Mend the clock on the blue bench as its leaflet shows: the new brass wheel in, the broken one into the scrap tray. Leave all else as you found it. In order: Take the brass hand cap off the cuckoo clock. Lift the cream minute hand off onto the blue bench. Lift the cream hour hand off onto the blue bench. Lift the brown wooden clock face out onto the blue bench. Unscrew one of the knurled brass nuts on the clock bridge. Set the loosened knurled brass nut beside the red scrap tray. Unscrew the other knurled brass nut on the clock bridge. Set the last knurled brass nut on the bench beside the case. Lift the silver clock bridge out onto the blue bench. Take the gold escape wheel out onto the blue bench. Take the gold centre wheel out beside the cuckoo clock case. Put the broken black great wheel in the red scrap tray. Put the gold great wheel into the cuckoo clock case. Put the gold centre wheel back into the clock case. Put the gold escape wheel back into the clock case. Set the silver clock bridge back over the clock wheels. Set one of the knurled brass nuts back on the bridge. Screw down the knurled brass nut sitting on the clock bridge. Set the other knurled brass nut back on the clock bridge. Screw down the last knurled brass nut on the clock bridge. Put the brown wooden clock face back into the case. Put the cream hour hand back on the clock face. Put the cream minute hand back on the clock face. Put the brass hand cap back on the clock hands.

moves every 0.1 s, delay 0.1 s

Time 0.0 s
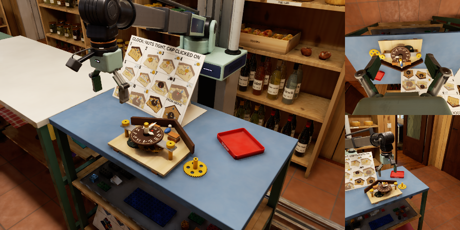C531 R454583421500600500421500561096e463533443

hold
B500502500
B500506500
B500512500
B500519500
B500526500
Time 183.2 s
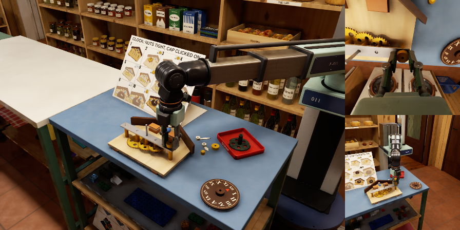C531 R495627426500600500580500440027e518572437

hold
hold
hold
hold
R500500500500496500510
R500500500500488500508
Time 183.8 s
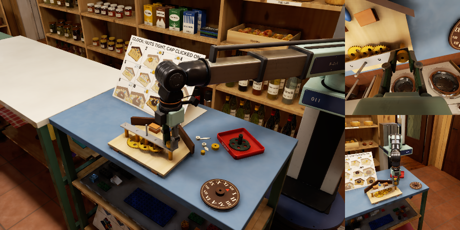C531 R495627426500600500563500422027e518572437

R500500500500468500500
R500499500500447500500
R500499500500433500500
R500500500500427500500
R500500500500424500500
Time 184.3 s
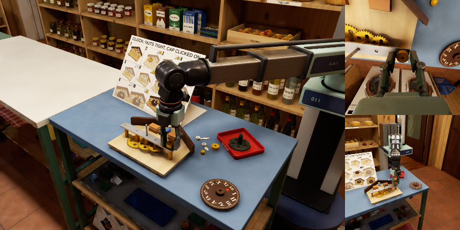C531 R495627426500600500596500473035e518572437

R500500500500424500500
R500500500500424500500
R500500500500424500500
R500500500500423500500
R500500500500423500500
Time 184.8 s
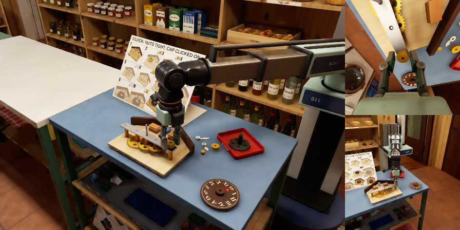C531 R495627426500600500568500574035e518572437

R500500500501424500500
R500500500501424500500
R500500500500424500500
R500500500500424500500
R500500500500424500500
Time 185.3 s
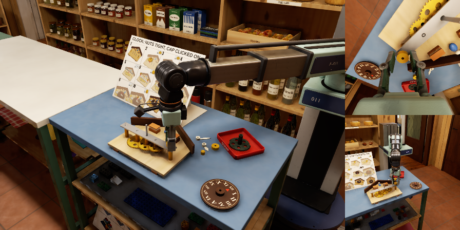C531 R495627426500600500475500597035e518572437

R500500500500423500500
R500500500500423500500
R500500500500424500500
R500500500500424500500
R500500500500424500500
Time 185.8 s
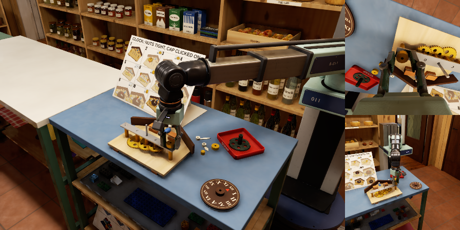C531 R495627426500600500401500510035e518572437

R500500500500424500500
R500500500500424500500
R500500500500423500500
R500500500500423500500
R500500500500424500500
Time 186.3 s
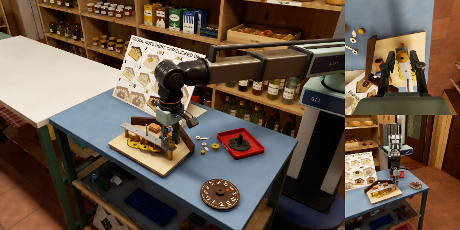C531 R495627426500600500437500422035e517572437

R500500500500428500486
R500500500500448500500
hold
hold
hold
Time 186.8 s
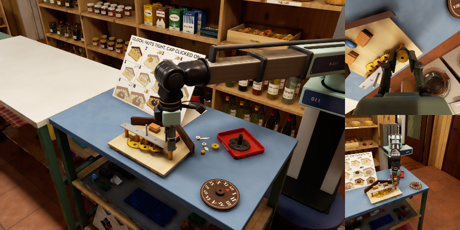C531 R495627426500600500521500402027e517572437

hold
R500500500500500500491
hold
hold
R500500500500524500500
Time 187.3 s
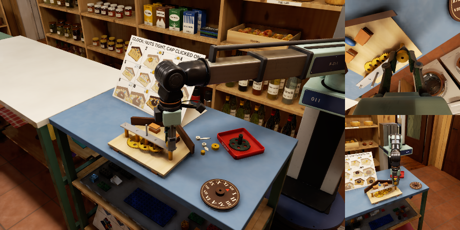C531 R495627426500600500522500402027e517572437

R500500500500549500500
R500500500500568500500
R500500500500575500500
R500500500500577500500
R500500500500578500500
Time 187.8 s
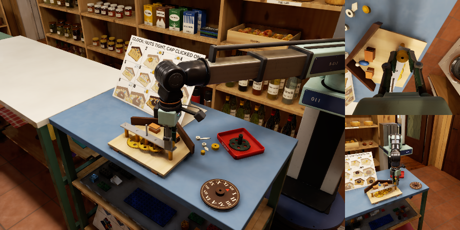C531 R495627426500600500448500414027e517572437

R500500500500577500500
R500500499500577500500
R500500499500577500500
R499500499500578500500
R499500499500578500500
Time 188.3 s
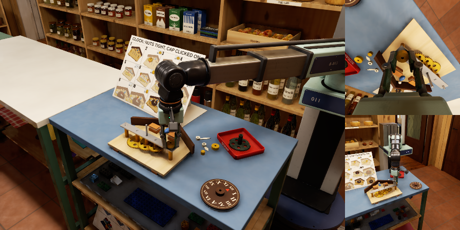C531 R495627426500600500400500509027e518572437

R499500499500578500500
R499500499500577500500
R499500499500577500500
R499500499500577500500
R499500499500578500500
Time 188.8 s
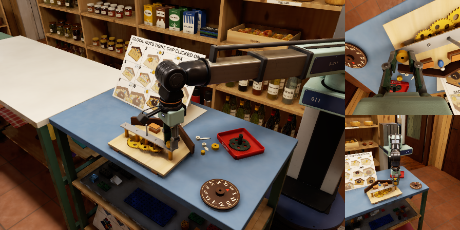C531 R496627426500600500465500594027e518572437

R499500500500578500500
R499500500500578500500
R499500500500577500500
R499500500500577500500
R499500500500577500500
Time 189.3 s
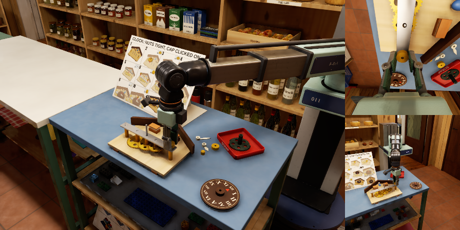C531 R496627426500600500569500572027e518572437

R499500500500578500500
R499500500500578500500
R499500501500578500500
R499500501500577500500
R499500501500573500500
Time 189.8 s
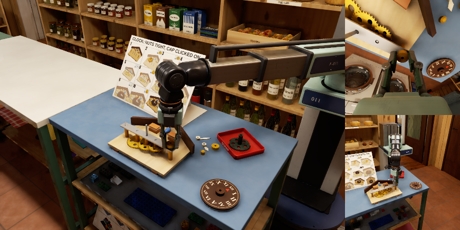C531 R495627426500600500595500469027e518572437

R500500500500552500500
R500500500500529500500
hold
hold
hold
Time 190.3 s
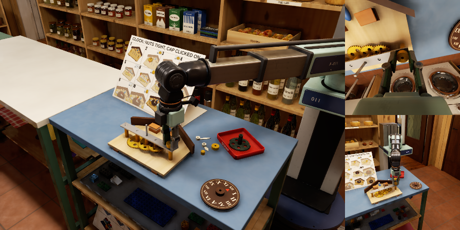C531 R495627426500600500563500422027e518572437

hold
R500500500500495500510
R500500500500488500508
R500500500500468500500
R500500500500447500500
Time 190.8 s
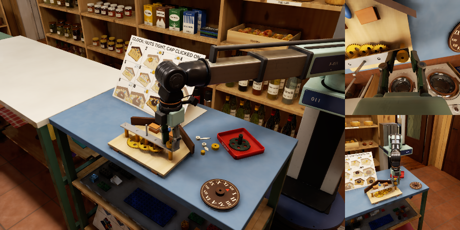C531 R495627426500600500569500428035e518572437

R500500500500432500500
R500500500500426499500
R500500500500425499500
R500500500500424500500
R500500500500424500500
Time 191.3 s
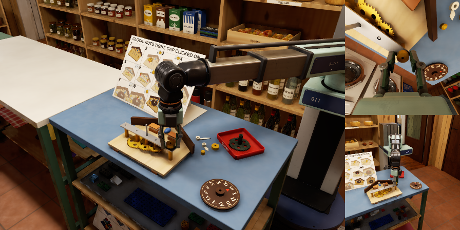C531 R495627426500600500596500527035e518572437

R500500500500424500500
R500500500500424500500
R500500500500424500500
R500500500500423500500
R500500500500423500500
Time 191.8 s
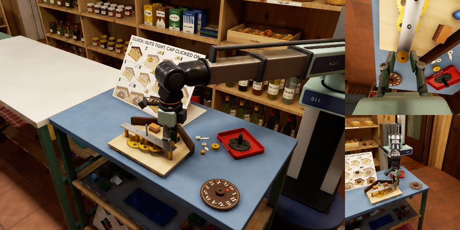C531 R495627426500600500519500598035e518572437

R500500500500424500500
R500500500500424500500
R500500500500424500500
R500500500500424500500
R500500500500424500500
